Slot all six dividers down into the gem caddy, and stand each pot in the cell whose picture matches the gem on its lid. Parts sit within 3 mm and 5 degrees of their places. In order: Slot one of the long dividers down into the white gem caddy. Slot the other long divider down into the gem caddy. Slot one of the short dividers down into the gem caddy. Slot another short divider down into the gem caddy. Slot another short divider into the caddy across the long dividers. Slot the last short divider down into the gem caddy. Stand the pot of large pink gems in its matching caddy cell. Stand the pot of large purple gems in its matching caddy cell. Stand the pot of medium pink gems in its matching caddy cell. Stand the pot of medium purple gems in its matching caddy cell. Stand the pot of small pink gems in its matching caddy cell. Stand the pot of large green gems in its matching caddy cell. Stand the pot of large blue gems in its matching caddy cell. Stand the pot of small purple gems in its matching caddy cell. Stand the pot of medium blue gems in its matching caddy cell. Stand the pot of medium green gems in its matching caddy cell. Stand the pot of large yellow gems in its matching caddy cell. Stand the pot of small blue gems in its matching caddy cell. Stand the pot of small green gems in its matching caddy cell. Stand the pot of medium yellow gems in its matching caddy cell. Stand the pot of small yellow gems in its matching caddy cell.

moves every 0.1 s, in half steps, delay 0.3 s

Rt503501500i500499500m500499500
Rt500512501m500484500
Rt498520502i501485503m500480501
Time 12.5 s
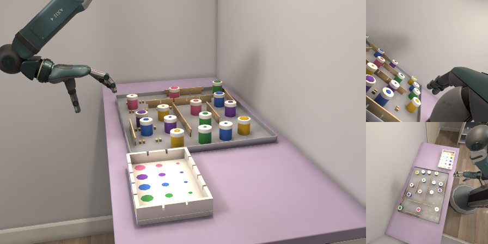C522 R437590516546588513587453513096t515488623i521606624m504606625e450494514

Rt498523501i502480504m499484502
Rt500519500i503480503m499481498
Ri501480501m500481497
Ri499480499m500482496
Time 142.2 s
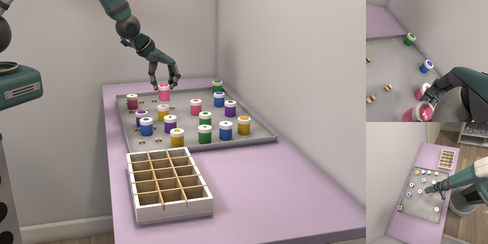C522 R481600570500600501593500536033t515521624i521568626m504570625e412472537

R487502379499528502500
R487502379497528501500
R485502378498530499500
R485500378498530499500
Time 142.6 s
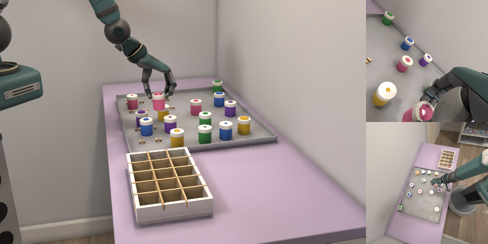C522 R478600546500600501598500518033t515521624i521568626m504570625e409469528

R485500378499530502500
R486502376499532502500
R486502376498532499500
R486502376498532499500t500513497
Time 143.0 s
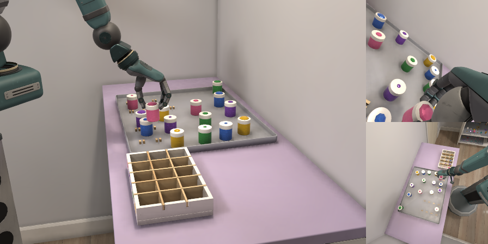C522 R475600523500600501600500498033t515521624i521568626m504570625e407468519

R484502375497532501500
R484502379499530502500
R484504388497528501500
R489514416498520499500
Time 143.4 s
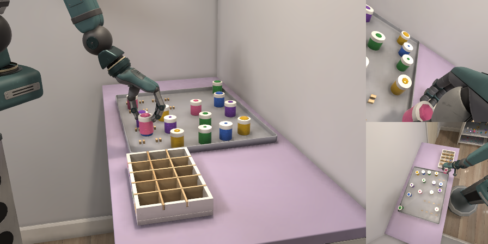C522 R473600500500600501597500475033t515521624i521568626m504570625e406468511

R494524449498512499500
R496522475
hold
hold
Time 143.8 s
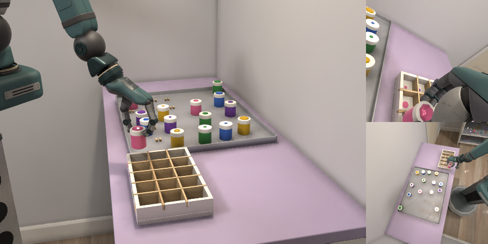C522 R470602482500600501592500460033t514521624i521568626m504570625e408471504

hold
R503516499
R504532500
R504542500
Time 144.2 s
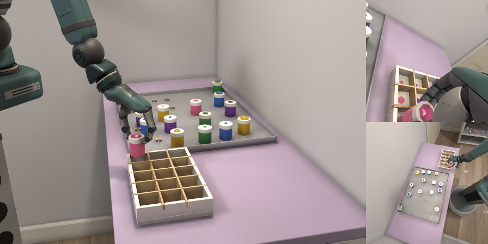C522 R470604480500600500591500459033t514521624i521568626m504570625e409471503

R502540501
R500532500
R500522500
hold
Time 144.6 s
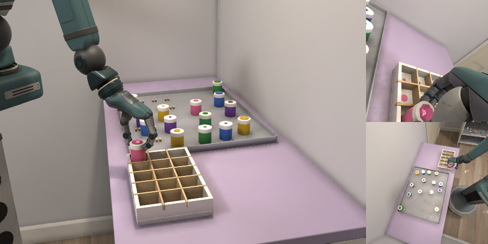C522 R471611480500600500591500459033t514521624i521568626m504570625e416476500

hold
R499502502
hold
hold
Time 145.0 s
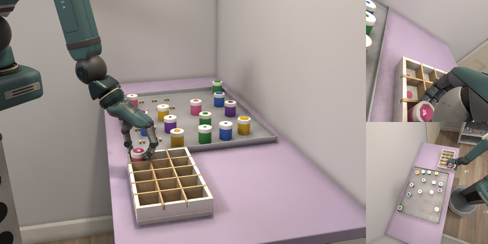C522 R471614480500600500591500459033t514521624i521568626m504570625e418478499

R500498500
R501496503
R501496503500498500500
R501498503
R502502501
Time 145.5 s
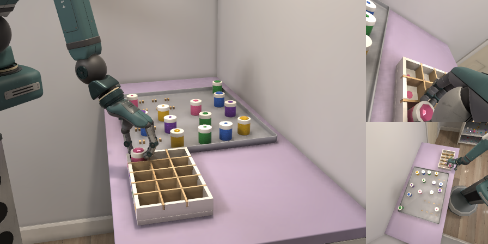C522 R471614480500600500591500459033t514521624i521568626m504570625e418478499

R502506501
R500504500
hold
hold
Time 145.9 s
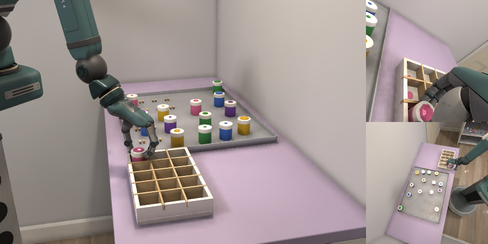C522 R471614480500600500591500459033t514521624i521568626m504570625e418478500

hold
Rt500507499i500496499m500498500
R500504500t500499500i500499500m500499500
R500502500t500498500i500502500m500502500
R500496500t500496500i500504500m500504500
R499476502t500490500i500515500m500511500
R498458508500498500500t501486500i500517499m500513500
R495460538500490500500t501492500i500512499
R494476572500482500500m501505500
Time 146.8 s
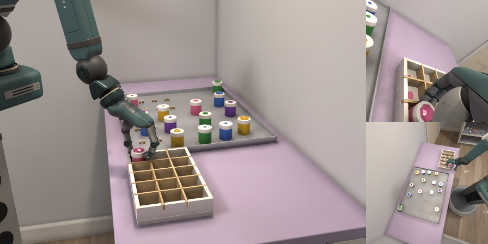C522 R471614480500600500591500459039t514518624i521571626m503573625e417477500

R494492595500476500500
R493498604502474501500
R493500608502474501500
R492502610502472501500
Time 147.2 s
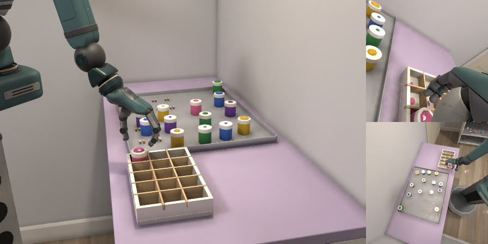C522 R470607490500600500594500467062t515508624i521585625m504585625e412472507

R494502611500470500500
R494502611500470500500
R493502613503470499500
R492502614502470501500
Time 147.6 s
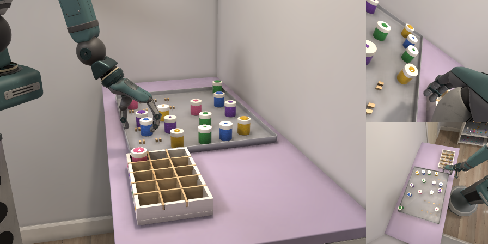C522 R468607510500600500599500486062t515508624i521585625m504585625e412471516

R492502614502468501500
R491502612502470501500
R490504609503470499500
R490502602503474499500
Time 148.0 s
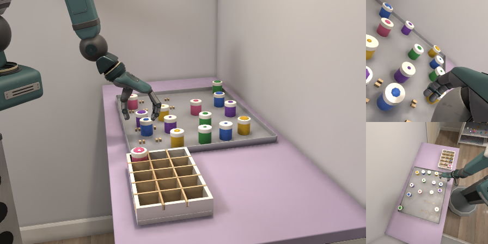C522 R466607531500600499600500507062t515508624i521585625m504585625e412471525

R491502582502480501500
R495500559502486501500
R498500533
R498500515501496498500
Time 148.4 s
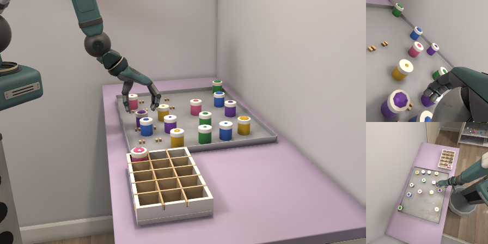C522 R465608551500600500596500527062t515508624i521585625m504585625e411471533

hold
R499500502500500500500
hold
hold
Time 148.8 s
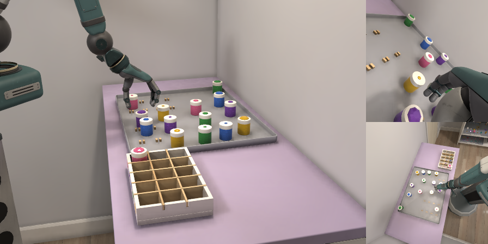C522 R464608556500600500595500532062t515508624i521585625m504585625e411472535

R501512503t500507500i500494500m500495500
R501526503
R501536503i500494500m500495499
R500534500t500504500i500495500m500495499
R498526499t500504500i500495500m500495500
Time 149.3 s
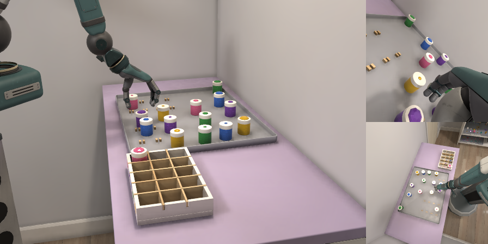C522 R464609557500600500595500531057t515511624i521583625m504583626e414473536

R500516500i500495500
R500510500t500504500i500496500m500496500
Rt500504500i500496500m500495500
Ri500496500m500495500
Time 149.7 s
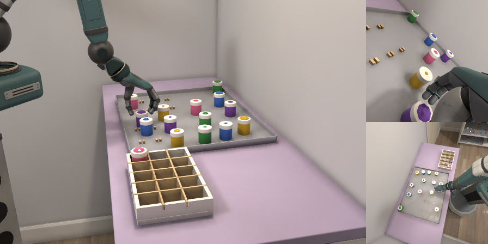C522 R464616557500600500595500531045t515517624i521576625m504577625e419477538

Rt500504500i500496500m500496500
Rt500499500i500496500m500501500
Rt500501500i500501500m499500500
R500496500t500505499i500498499m500498499
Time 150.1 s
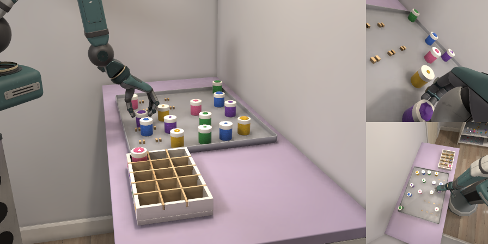C522 R464616557500600500595500531037t515520624i521571625m504572625e420478538

R500482500t501511498i500496499m500496499
R499462497t501509498
R500440488500502500500i500495500
R503428474500506500500t500508499m500496499
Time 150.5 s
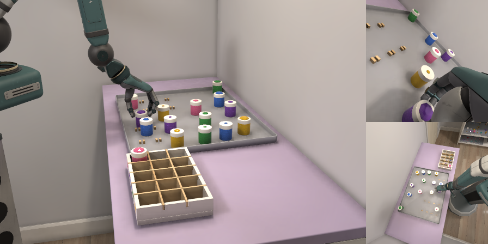C522 R464616557500600500595500531035t515521624i521570625m504572625e418477538

R505432450500514500500i500494499m500495499
R507448426500522500500
R510468407500526500500t500510498
R512484395499530502500t501512498i500494499
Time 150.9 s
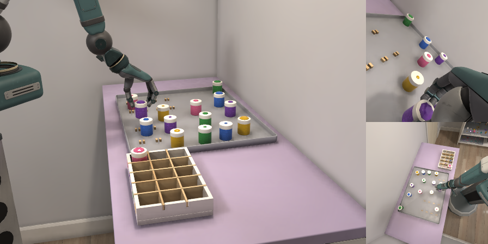C522 R464604553500600500596500529034t515522624i521570625m504572625e406468531

R512494388499532502500t501513498i499493499m500495499
R511496385500532500500
R511496385498532499500i499493498
R512494383498532499500
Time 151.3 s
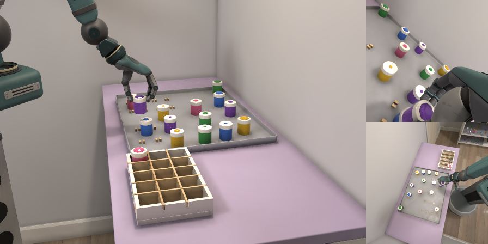C522 R466598535500600501600500510033t515522624i521569625m504571625e401465524

R513494381497530501500
R510496382497530501500
R510496382498530499500
R508496381498530499500
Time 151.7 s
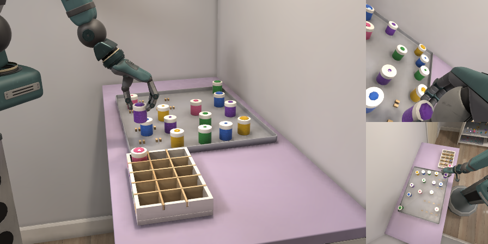C522 R469597514500600501599500488033t515522624i521569625m504571625e400465517

R508496381497528501500
R507496383499526502500
R509496388498524499500
R506500398498522499500
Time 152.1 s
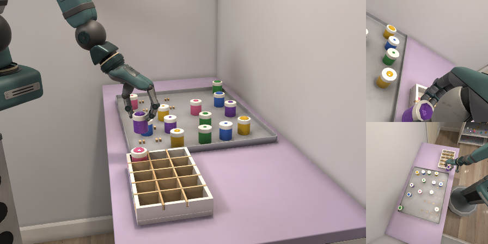C522 R471596492500600501595500468033t515522624i521569625m504571625e402466510

R502514426498514499500
R500524454497508501500
R501520478
R499508490500502500500t500512497
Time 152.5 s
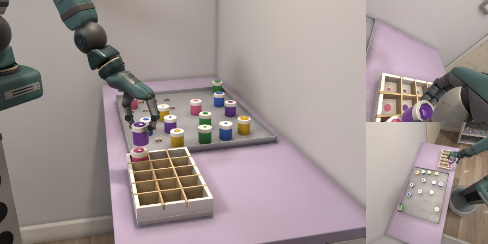C522 R473595471500600501588500453033t515522624i521569625m504571625e404469503

hold
hold
R498518499
R498536499
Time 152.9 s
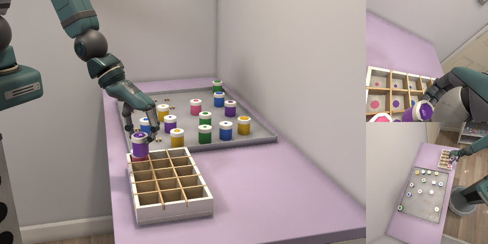C522 R473598468500600500587500451033t515522624i521569625m504571625e406470500

R498548499
R501548498
R500548500
R500542500
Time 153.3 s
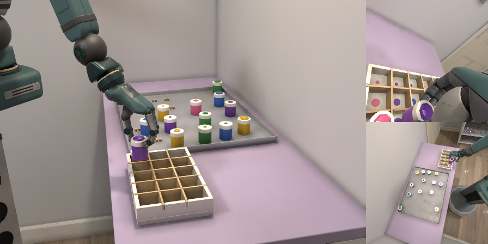C522 R473603467500600500587500451033t515522624i521569625m504571625e410473498

R500532500
R500522500
R497512501
hold
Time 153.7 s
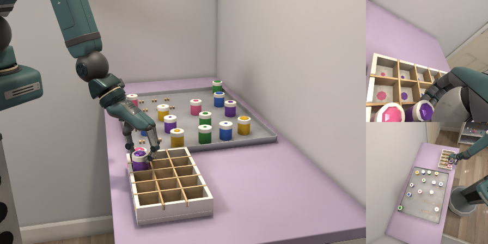C522 R473612467500600500587500451033t515522624i521569625m504571625e417479494

hold
R500502500
hold
R500498500
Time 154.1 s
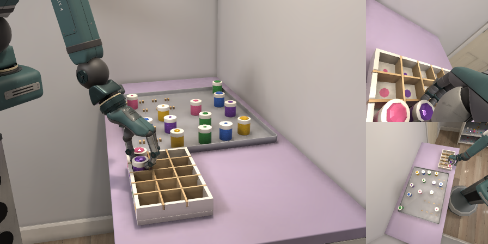C522 R473614467500600500587500451033t515522624i521569625m504571625e418480494

R502496501
hold
R503498504
R503502504t499512497
R502504501
hold
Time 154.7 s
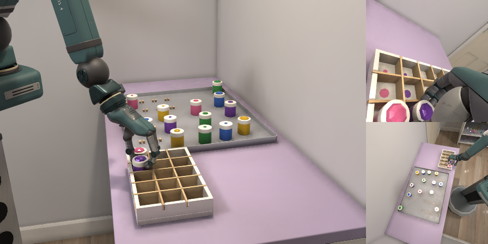C522 R473614467500600500587500451033t515522624i521569625m504571625e417479494

hold
hold
R500504500t500506499i500497499m500497499
Rt501500500i500500501m500499500
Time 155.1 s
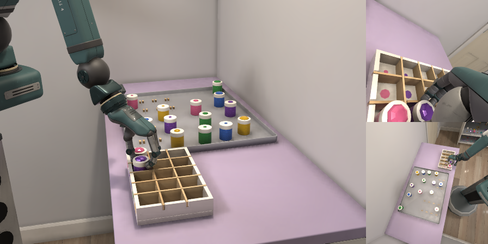C522 R473614468500600500587500451033t514522624i521569625m504571625e418480494

R500502500t500498500i500502500m500502500
R499496502t500496500i500504500m500505500
R499474502t500490500i500512500m500512500
R502452505500498500500t500488500i500514500m500513500
R507440524500492500500t501492500m500509500
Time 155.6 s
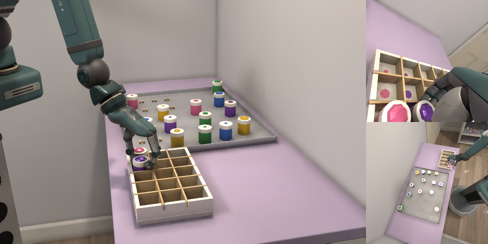C522 R473614468500600500587500451037t514520624i521570625m504572625e418480494

R515446547500488500500
R525468575500480500500
R532490595500476500500
R533504605500474500500m501500500
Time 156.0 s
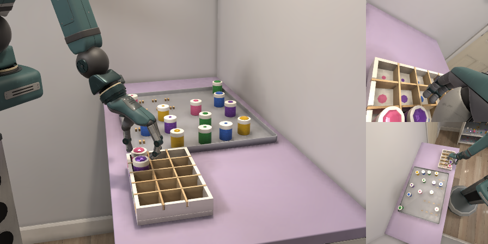C522 R474605471500600500589500454060t515509624i521584625m504585625e411473500

R536506609500472500500
R535506611500472500500
R535506611502474501500
R535506611502474501500
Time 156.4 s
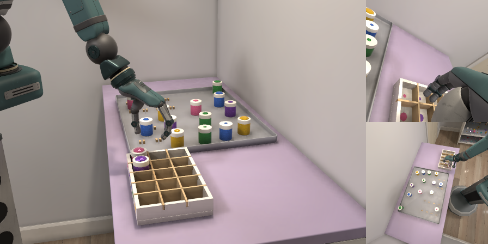C522 R480603489500600500595500469061t515509624i521585625m504585625e413472508

R535506611501474498500
R536506613501474498500
R534506612503476499500
R534506612502476501500
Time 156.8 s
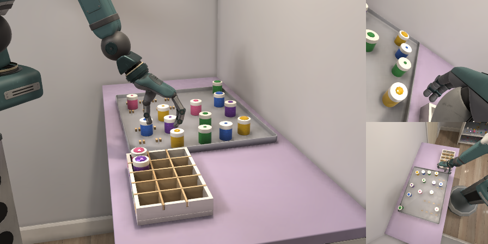C522 R486604510499600500599500488061t515509624i521585625m504585625e417474516

R534506612500476500500
R532506611500476500500
R532506611501478498500
R533506610501480498500
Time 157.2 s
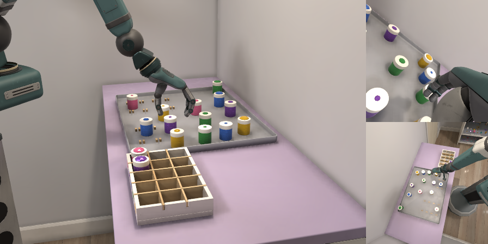C522 R493605531499600500600501506061t515509624i521585625m504585625e421477525

R533506610503480499500
R533506610500482500500
R531506609500482500500
R530506603501482498500
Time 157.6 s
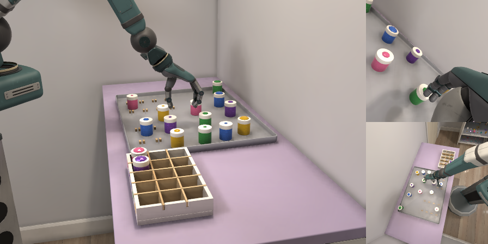C522 R500606553500600500598500521061t515509624i521585625m504585625e425481534

R527504597501484498500
R521502578501488498500
R516502554
R507502529502498501500
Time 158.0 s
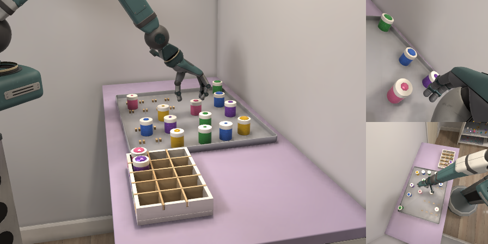C522 R507608574500600500594500534061t515509624i521585625m504585625e429487543

R500500512500498500500
hold
hold
R500512500t500506500i500494500m500495500
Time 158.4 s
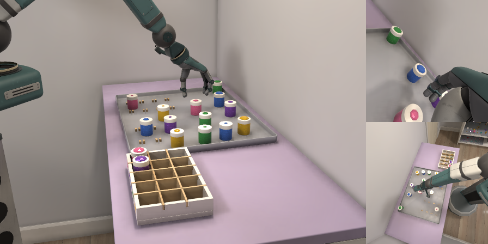C522 R509608583499600500593501538061t515509624i521585625m504585625e430490546

R502526501
R502534501t500506500m500495500
R499534502t500504500i500495500m500495500
R497526501t500504500i500495500m500495500
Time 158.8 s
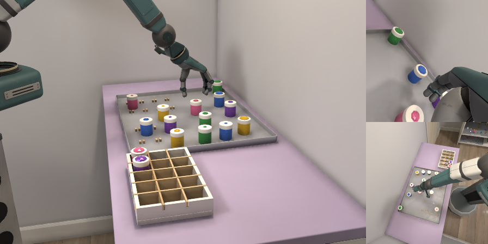C522 R509610583500600500592500538056t515511624i521582625m504583625e431491547

R500516500i500495500m500495500
R501508498t500504500i500495500m500495500
Ri500496500m500495500
R500502500t500503500i500496500m500495500
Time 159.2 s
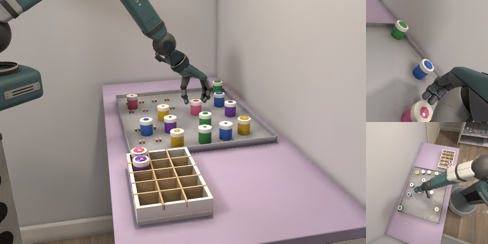C522 R509615584500600500592500538045t515517624i521576625m505577625e433495548

Rt500503500i500496500m500495500
Rt500504500i500496500m499500500
Rt500502500i500499500m500499499
R498496499t500507499i500497499m500497499
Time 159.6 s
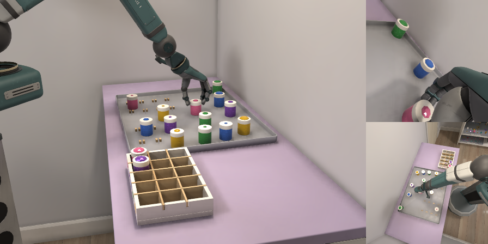C522 R509616583500600500592500538037t515520624i521571625m505571626e433495548

R499480497t500510498i500494498m500495498
R497460489500502500500t500508499i500495499m500496499
R488454459500508500500t500509499i500495499m500495499
R479456427500512500500m500496499
